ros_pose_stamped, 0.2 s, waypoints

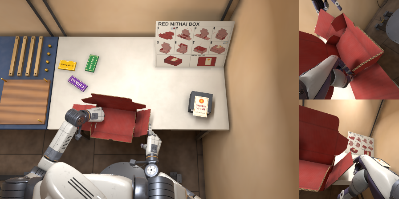R 332 -176 882, 53 28 -80, 83 -35 43, 72, tips 15 -12 123, 16 105 124, 6 44 74, -10 40 66, -22 39 59. L 454 103 840, 39 22 -89, -1 97 23, 0, tips 16 -40 124, 17 -52 125, 7 -45 63, -10 -43 56, -22 -42 51. Base. Camera 131 -194 2188, 29 0 -96, 0 -100 0
right_pose: {position: {x: 0.3325, y: -0.1761, z: 0.8818}, orientation: {x: 0.759, y: 0.568, z: 0.314, w: 0.049}}
right_gripper: {position: 0.0719}
right_thumb: {thumb_x: 0.0149, thumb_y: -0.0123, thumb_z: 0.1226}
right_index: {index_x: 0.0155, index_y: 0.1053, index_z: 0.1239}
right_middle: {middle_x: 0.0062, middle_y: 0.0437, middle_z: 0.0742}
right_ring: {ring_x: -0.0097, ring_y: 0.0402, ring_z: 0.0660}
right_little: {little_x: -0.0217, little_y: 0.0389, little_z: 0.0593}
left_pose: {position: {x: 0.4541, y: 0.1026, z: 0.8396}, orientation: {x: 0.018, y: 0.973, z: 0.117, w: 0.198}}
left_gripper: {position: 0.0000}
left_thumb: {thumb_x: 0.0157, thumb_y: -0.0405, thumb_z: 0.1236}
left_index: {index_x: 0.0166, index_y: -0.0520, index_z: 0.1249}
left_middle: {middle_x: 0.0065, middle_y: -0.0449, middle_z: 0.0629}
left_ring: {ring_x: -0.0100, ring_y: -0.0433, ring_z: 0.0557}
left_little: {little_x: -0.0220, little_y: -0.0422, little_z: 0.0506}
base: {forward: 0.0000, left: 0.0000, turn_left: 0.000}

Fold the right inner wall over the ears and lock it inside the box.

right_pose: {position: {x: 0.3269, y: -0.1421, z: 0.8849}, orientation: {x: 0.767, y: 0.518, z: 0.339, w: 0.167}}
right_gripper: {position: 0.0710}
right_thumb: {thumb_x: 0.0149, thumb_y: -0.0125, thumb_z: 0.1226}
right_index: {index_x: 0.0156, index_y: 0.1052, index_z: 0.1239}
right_middle: {middle_x: 0.0061, middle_y: 0.0438, middle_z: 0.0742}
right_ring: {ring_x: -0.0098, ring_y: 0.0397, ring_z: 0.0660}
right_little: {little_x: -0.0215, little_y: 0.0389, little_z: 0.0593}
left_pose: {position: {x: 0.4528, y: 0.1050, z: 0.8317}, orientation: {x: 0.020, y: 0.974, z: 0.122, w: 0.189}}
left_thumb: {thumb_x: 0.0207, thumb_y: -0.0786, thumb_z: 0.1004}
left_index: {index_x: 0.0254, index_y: -0.0147, index_z: 0.0989}
left_middle: {middle_x: 0.0065, middle_y: -0.0449, middle_z: 0.0627}
left_ring: {ring_x: -0.0101, ring_y: -0.0436, ring_z: 0.0556}
left_little: {little_x: -0.0216, little_y: -0.0422, little_z: 0.0505}
